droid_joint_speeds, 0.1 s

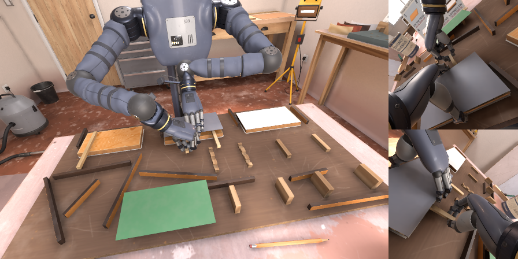R joints 59 35 -68 87 92 -65 -48, 529 -79 45, 0 0 -100, 1 100 0, 10, tips 15 34 125, 24 59 126, 6 60 125, -10 40 66, -21 39 59. L joints 68 13 -99 118 28 -97 102, 405 -45 41, 1 -1 -100, -100 5 -1, 96, tips 15 20 118, 21 -114 119, 4 -114 121, -12 -113 118, -28 -107 101. Torso joints 633. Base. Camera 974 -116 482, -77 12 -63, 21 98 -6

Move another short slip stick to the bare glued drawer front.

[0.00, 0.00, 0.00, 0.00, 0.00, 0.00, 0.00, 1.00, 0.005, 0.019, -0.013, -0.008, 0.001, -0.012, 0.000, 0.000, 0.000, 0.000, 0.000, 0.000, 0.000, 0.000, 0.000, 0.00, 0.00, 0.00, 0.00, 0.00, 0.00, 0.00, 0.00, 0.000, 0.000, 0.000, 0.000, 0.000, 0.000, 0.000, 0.000, 0.000, 0.000, 0.000, 0.000, 0.000, 0.000, 0.000, 0.000, 0.000, 0.000, 0.00]
